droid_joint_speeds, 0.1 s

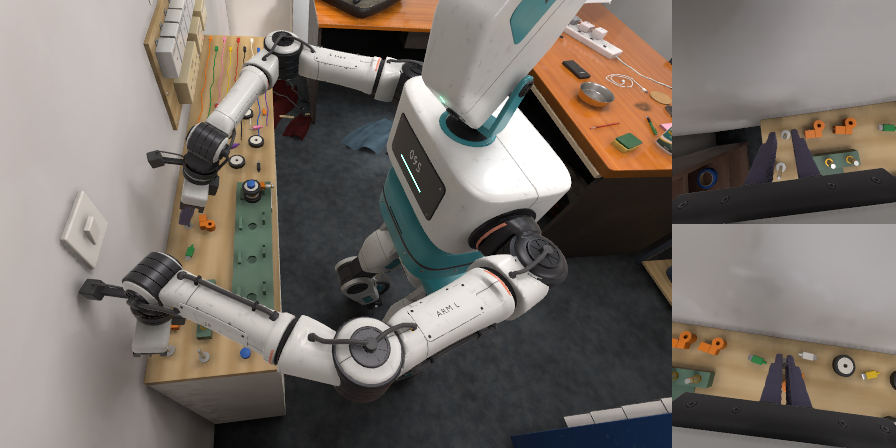R joints 93 29 -98 84 -107 75 -113, 614 -152 894, 37 -5 -93, -13 -99 0, 7. L joints 93 18 -95 56 87 -75 32, 668 140 907, 26 -3 -96, -13 -99 0, 26. Torso joints 326. Base. Camera 460 404 1617, -23 -53 -82, -96 26 10

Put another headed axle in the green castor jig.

[0.09, 0.32, -0.01, 1.01, -0.12, 0.23, 0.65, 1.00, 0.00, 0.00, 0.00, -0.01, 0.00, 0.00, 0.00, 0.80, 0.000, 0.000, 0.000, 0.00]
